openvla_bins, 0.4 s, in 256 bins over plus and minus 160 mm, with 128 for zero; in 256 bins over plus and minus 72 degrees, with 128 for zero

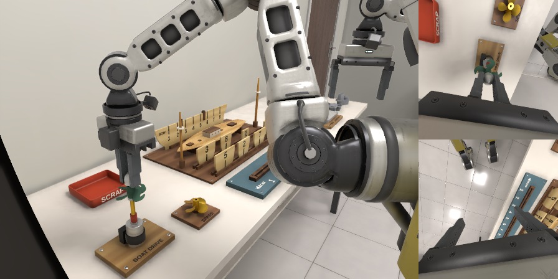R 374 -116 758, -1 93 38, -100 -5 7, 110. L -156 76 586, -1 93 37, 79 24 -56, 20. Base. Camera 1265, 1 -93 -38

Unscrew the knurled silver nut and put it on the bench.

128 128 128 128 128 128 255 128 128 128 129 66 103 22 128 128 128
